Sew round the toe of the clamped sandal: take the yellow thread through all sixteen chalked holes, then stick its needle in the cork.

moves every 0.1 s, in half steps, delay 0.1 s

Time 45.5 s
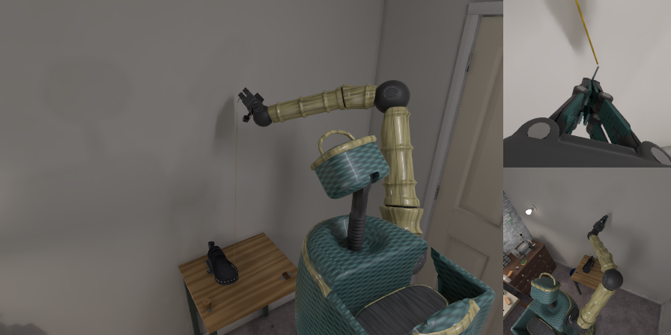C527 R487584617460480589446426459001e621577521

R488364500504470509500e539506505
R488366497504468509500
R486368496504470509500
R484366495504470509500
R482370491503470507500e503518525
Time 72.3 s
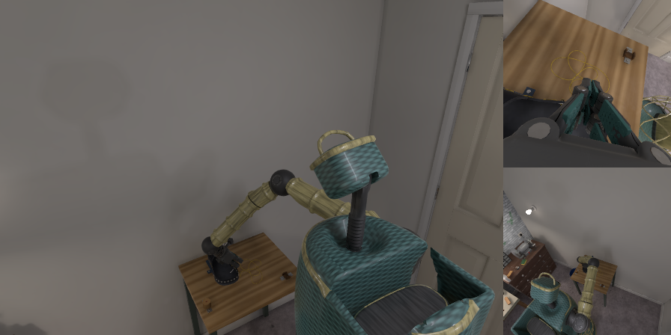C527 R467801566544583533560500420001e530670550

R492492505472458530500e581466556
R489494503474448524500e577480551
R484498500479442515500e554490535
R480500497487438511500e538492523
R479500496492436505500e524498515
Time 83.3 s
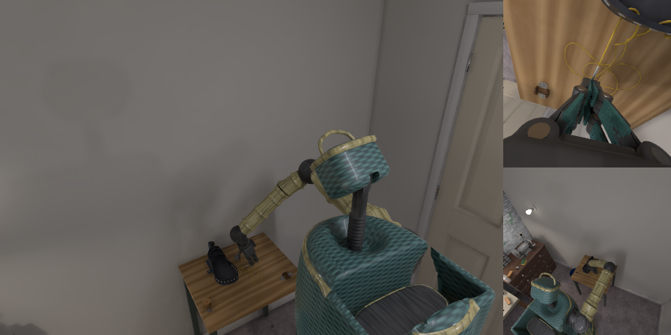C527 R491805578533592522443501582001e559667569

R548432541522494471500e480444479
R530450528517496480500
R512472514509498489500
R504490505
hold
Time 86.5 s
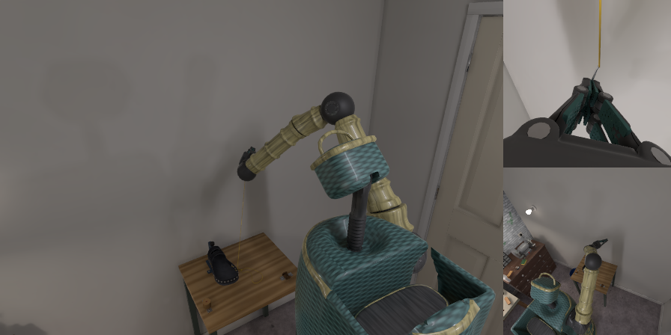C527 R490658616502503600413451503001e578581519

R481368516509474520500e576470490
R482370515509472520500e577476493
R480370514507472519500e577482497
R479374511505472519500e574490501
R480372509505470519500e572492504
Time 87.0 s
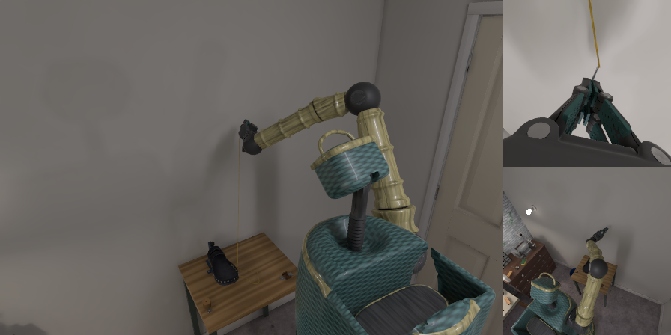C527 R484620621476493597426436477001e598575516

R480372506506470518500e569496507
R482370503504470516500e562500510
R482370499502470515500e559504510
R483370494503470514500e552506511
R482368491503470514500e544508513
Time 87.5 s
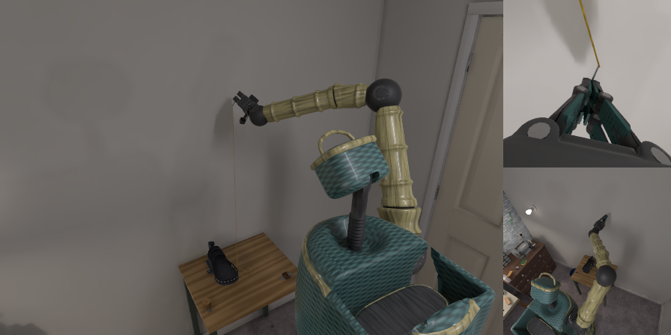C527 R479586621453485587445428458001e613575517

R483368490503470514500
R485368486503470514500
R484364481503470514500e526512523
R486362477502470513500e521520534
R488366477503470511500e514524539
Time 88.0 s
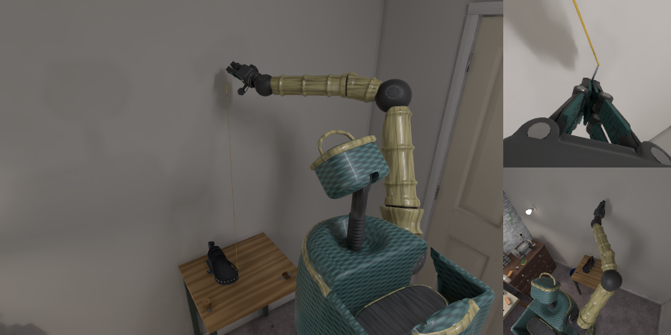C527 R475554617435478573463425446001e620576521

R488370477503470511500e498516522
R487368471503472511500e480498497
R487366464501472510500
R489372460501474510500
R488392462500478507500
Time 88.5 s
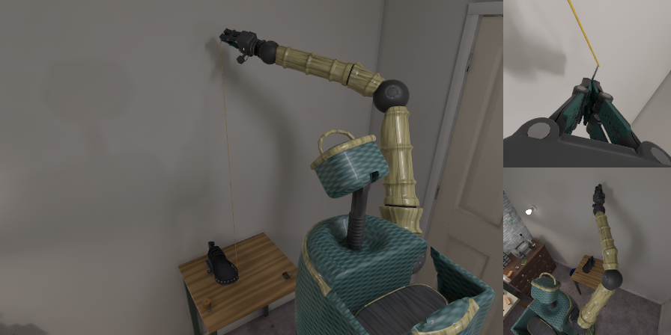C527 R472519609420472554485423437001e613574516

R489422475501482505500
R493442484501486505500
R498462492500492504500
R501476494
R500488493
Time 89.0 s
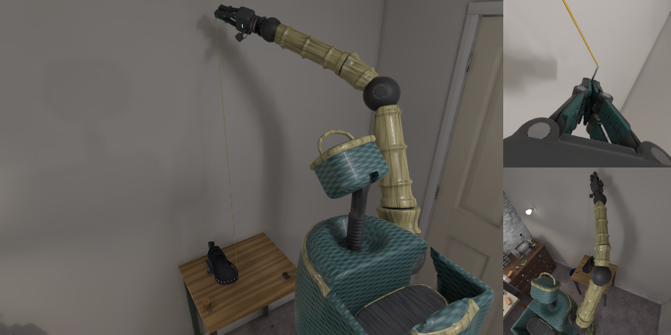C527 R470503604415469543496424436001e604571510

hold
hold
hold
R503498499
hold
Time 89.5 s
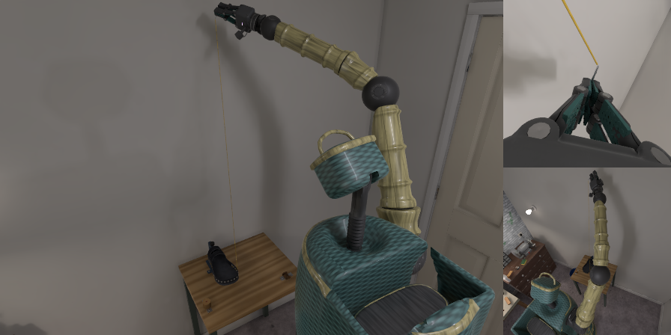C527 R470502604415469543496424436001e604571510

R500496496
R500496496
hold
hold
R505514491499500502500
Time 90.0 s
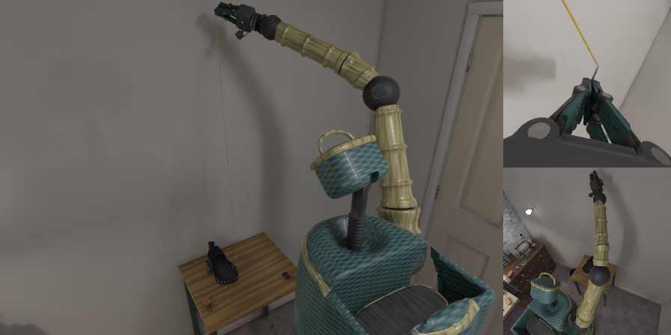C527 R470502603415469543496424436001e605571510

R511534481496502502500
R523566465493506503500
R534592452491508504500e619540563
R539608444490510501500e616544556
R536616440487510499500e597534529
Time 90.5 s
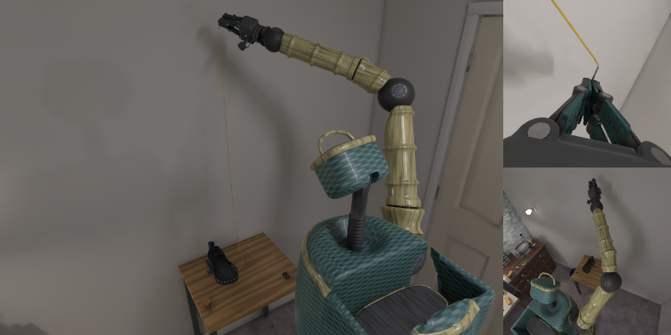C527 R476518595419468549495420440001e629578522

R531620437482512499500e580518504
R530620439479516496500e564516502
R530624450476518493500e550508495
R528634470475522492500e533494476
R523638488475526492500e514480462
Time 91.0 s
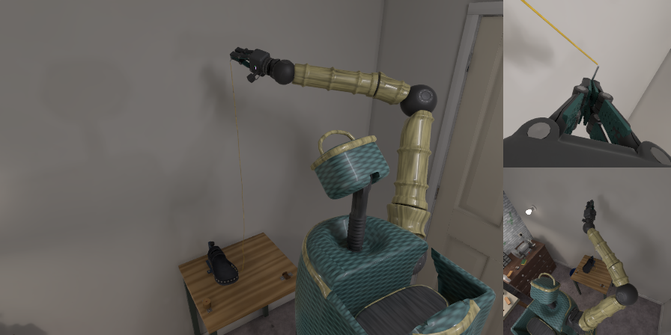C527 R486549580426480565486411456001e646582522

R518638497476530490500e496476465
R516638505477534491500e478478475
R517640510480540495500e461478483
R521640515481544500500e443478489
R522640511481548505500e425478492
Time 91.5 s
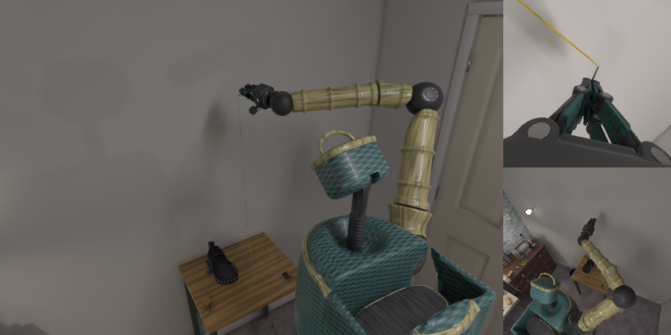C527 R494589581452498588472406483001e640578518

R520638505480548509500e412482495
R520640503480550514500e400488503
R518638501477550519500e396498514
R517640503473550521500e397510527
R517640503469548524500e409522538
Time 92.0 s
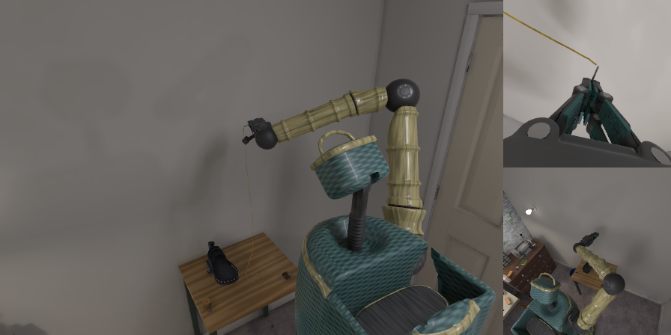C527 R499626581492514599484402512001e617577521

R515638502465544523500e424532548
R513634501460538520500e442540556
R511630502455536520500e460548562
R509622501452532518500e474556566
R507618500450530517500e485560568
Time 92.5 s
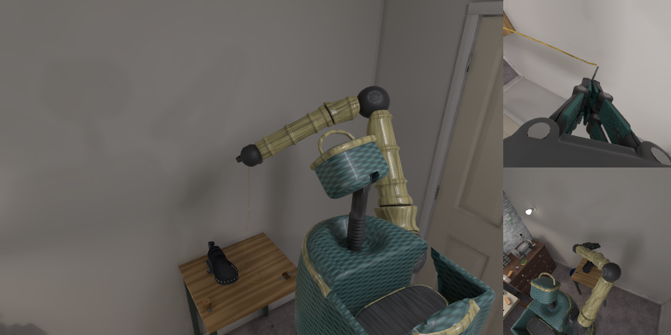C527 R503657581518545587510411544001e604588536

R506608494450530514500e488560565
R503604490451530512500e489564564
R500598488453532511500e489566561
R497594486453534511500e486568557
R492592483456538511500e484568553
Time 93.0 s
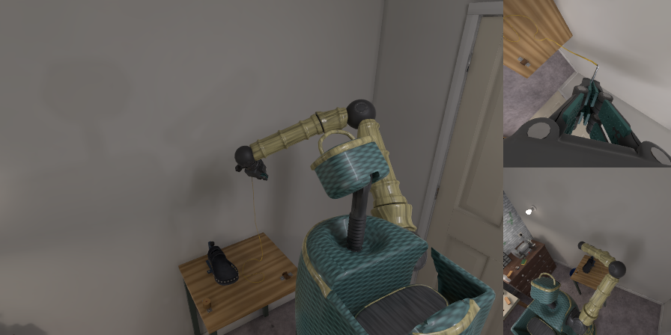C527 R504688578532582547539443573001e600605552

R489590479460540511500e483568548
R484586476465544511500e481566542
R479582473469548512500e481564540
R475580471475552511500e481560535
R473578472479552511500e482556529
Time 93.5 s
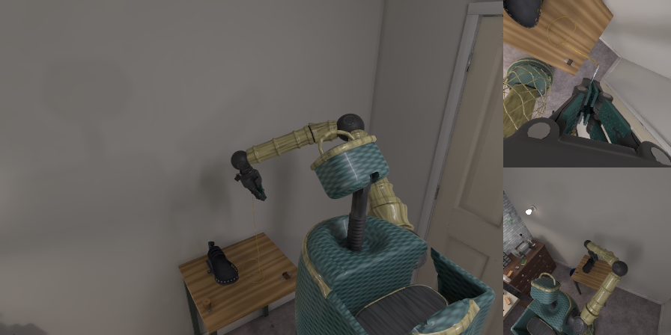C527 R499711572534594505573470561001e595622563

R470576472487554511500e485550524
R467576473491556511500e487546522
R465576476494558510500e487540518
R464574478498558511500e487534513
R464574483502556508500e485528510
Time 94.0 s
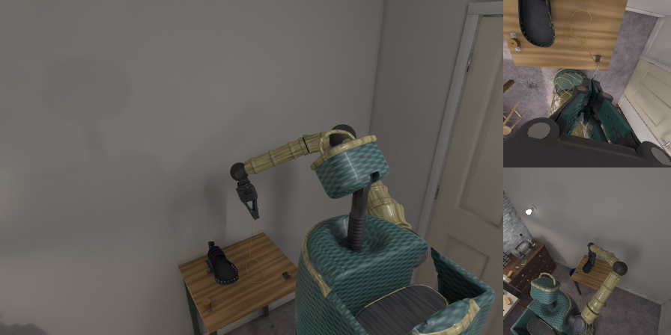C527 R491730566523596483596481523001e590634569

R464574485506556506500e480522506
R463576487510558506500e476516502
R464576490513558506500e467510496
R465580493514556504500e460506492
R467580496517554503500e451504489
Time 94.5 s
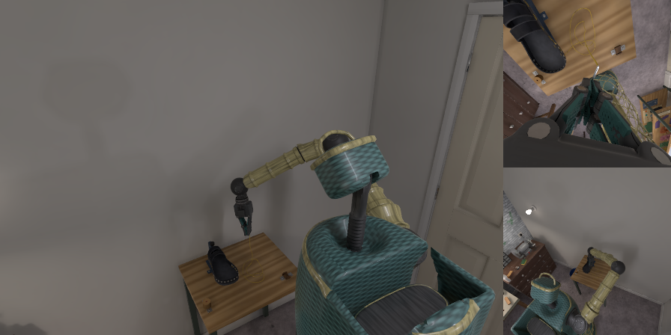C527 R481753562508598482592486464001e582638569

R466584498519554500500e439502482
R467586501520556498500e427500474
R468590502521554496500e414506469
R468594502522554495500e402510461
R466600498523554493500e386520452
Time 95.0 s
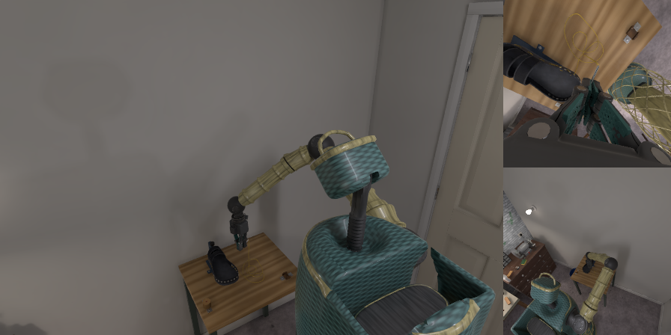C527 R473774562505600494566492426001e561641562

R460598492521548492500e382532447
R455584475515530495500e398540452
R451566461508512498500e423546465
R457554462e445544476
R467546473
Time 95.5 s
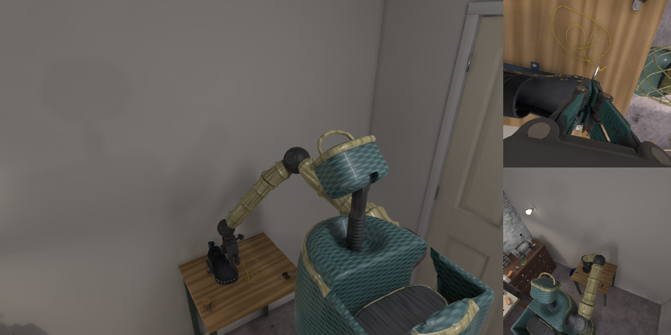C527 R462797556510599504541500409001e538653552

R482542484
R494538494
R501526498
R500512500
R500506500
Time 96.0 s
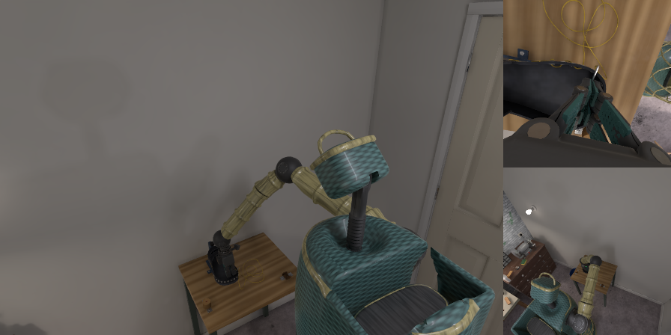C527 R458806553510599505542500409001e533659550

hold
hold
hold
hold
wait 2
R499500502
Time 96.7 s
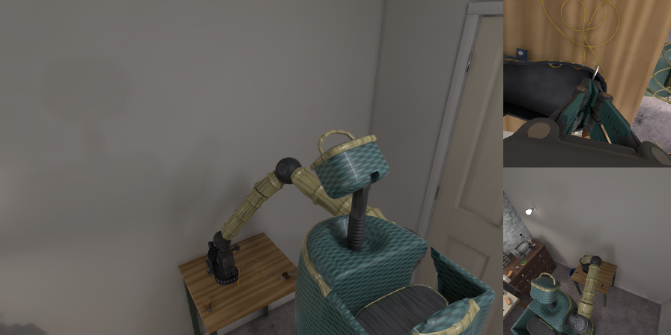C527 R458807553510599505542500409001e533659550

hold
R499500502
hold
hold
Re508506507
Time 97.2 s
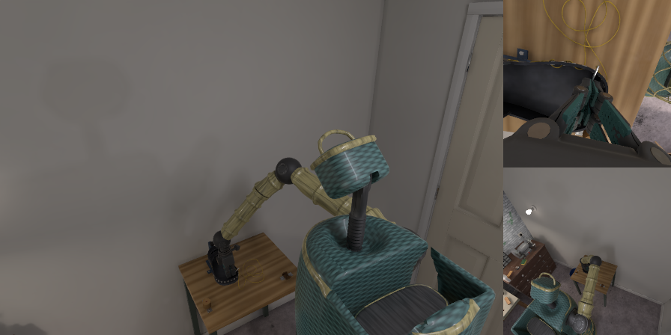C527 R458807553510599505542500409001e533659550

Re520520521
Re531532533
R502500501e535536535
Re540546538
R500500500e534544532
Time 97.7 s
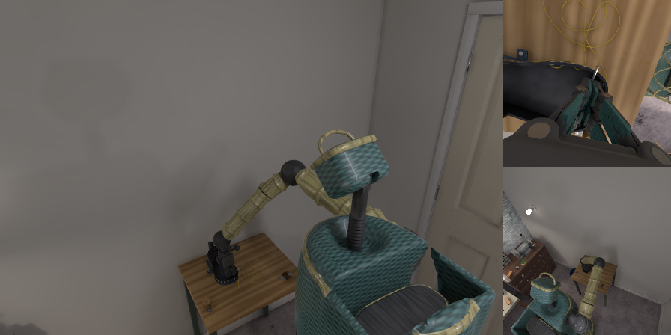C527 R458807553510599505542500409001e541667558

Re524524519
hold
hold
R499502497
R500506500
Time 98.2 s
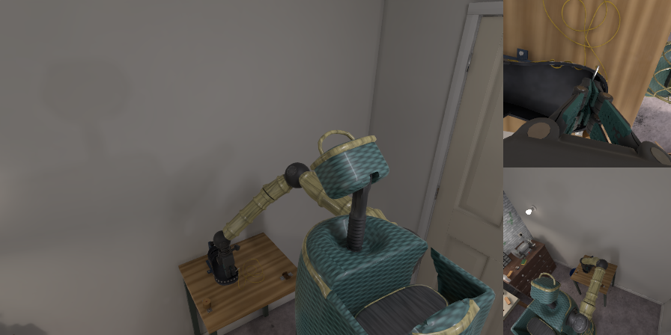C527 R458807553510599505542500409001e543671560

R500510500
R500508500
R500504500
R500502500500498500510
R500500500500498500506
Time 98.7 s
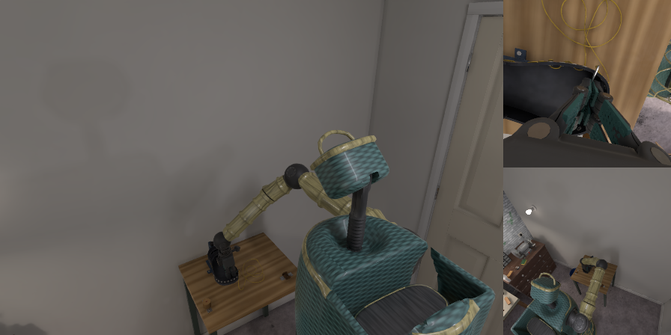C527 R458809554510599505542500409011e543672560

hold
hold
hold
R501492498500500496500
R503480499503500490500
R503466502508500484500
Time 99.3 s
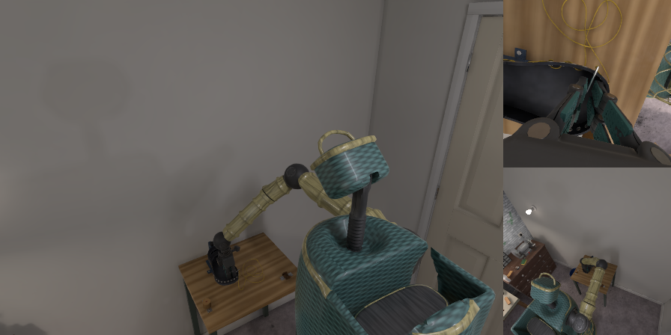C527 R458808553512599505543500410012e541670559

R510458503513502475500e464476471
R517464506514502469500
R523478512515500467500
R527486514516500465500
R526490511516500465500e451510461
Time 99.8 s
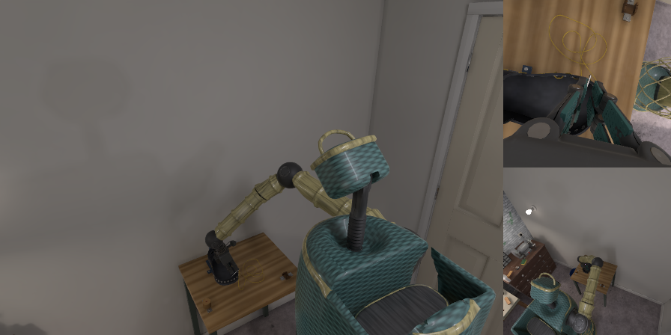C527 R463799556535592516542500409012e530666550

R526496511516500465500e455520463
R526500511515500467500e456526464
R521502508510500476500
R513502506507500485500
R506500501504500493500
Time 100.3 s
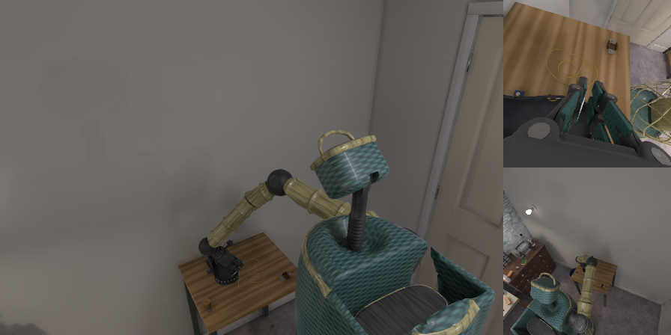C527 R469799558558577526542499409012e522670543

R503500499502500497500
hold
hold
hold
R502504501
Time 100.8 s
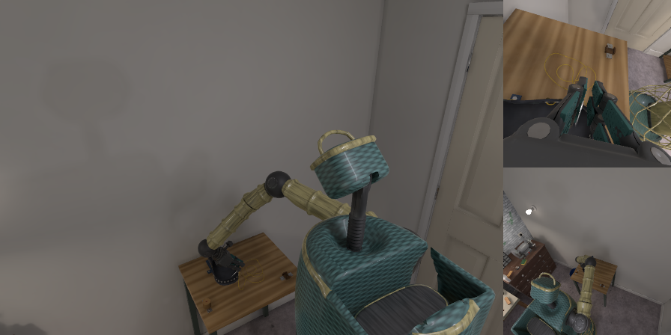C527 R469799559560575527542500409012e521671542

R506508501499498502500
R505510503
R505508503499498502500
R502506501499498502500
hold
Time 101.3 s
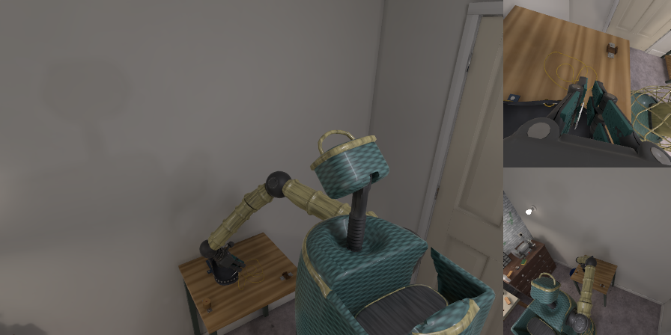C527 R470801559558576528543500410012e522671543

hold
R500500500500500500488
hold
hold
R501500498
hold
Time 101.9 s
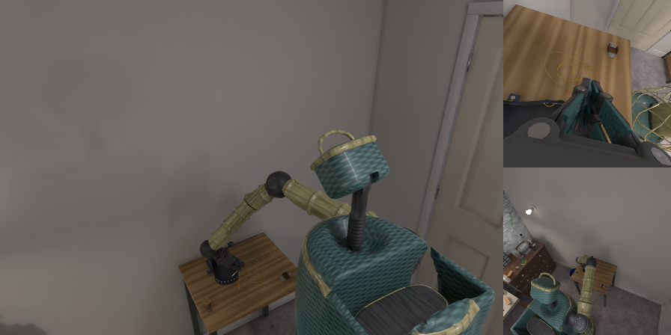C527 R470801559558577528543500410001e522671543

hold
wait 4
R506494501497500505500
R514490504495502511500
R526480511490502520500
R535476516487502525500e578450557
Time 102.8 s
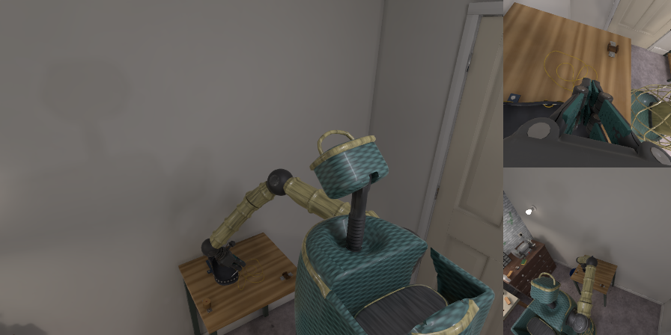C527 R473799560552582525543500410001e527666547

R546480521488502523500e584454558
R551494524492502516500e572468546
R541510518495502509500
R523520512498500503500
R511520505
